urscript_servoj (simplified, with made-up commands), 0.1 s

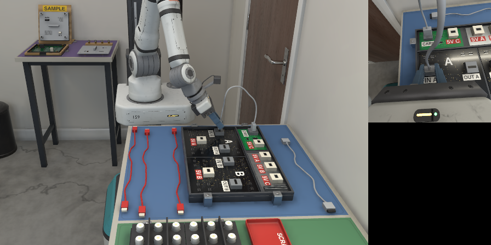R joints -18 20 131 70 37 -129, 435 254 884, 4 60 -80, 100 -6 0, 25. Torso joints 430. Base. Camera 1584 -26 1460, -89 12 -44, 12 99 2
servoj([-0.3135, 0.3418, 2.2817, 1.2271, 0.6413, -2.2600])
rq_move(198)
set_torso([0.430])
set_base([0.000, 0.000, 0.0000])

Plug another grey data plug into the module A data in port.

servoj([-0.3135, 0.3562, 2.2847, 1.2455, 0.6332, -2.2843])
rq_move(255)
